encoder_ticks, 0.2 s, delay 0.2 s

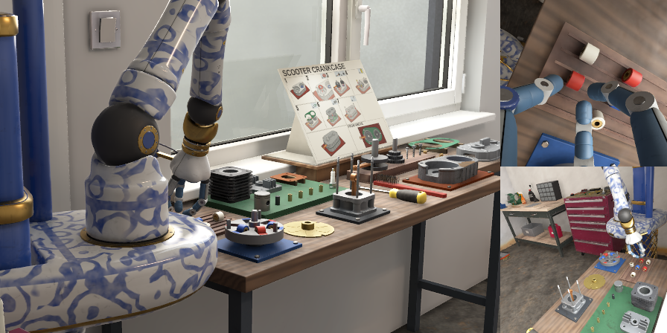R joints -27 37 24 118 6 21 20, 299 368 57, -12 28 -95, 93 37 -1, 24, tips 0 -33 147, 12 7 146, -12 7 147. Torso joints 495. Base. Camera -354 -1316 567, 43 88 -22, 90 -44 1
1737,2463,2326,3394,2111,2282,2272,24,0,-33,147,12,7,146,-12,7,147,495,0,0,2048

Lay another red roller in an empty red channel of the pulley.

1738,2467,2327,3394,2112,2278,2270,24,0,-33,147,12,7,146,-12,7,147,495,0,0,2048
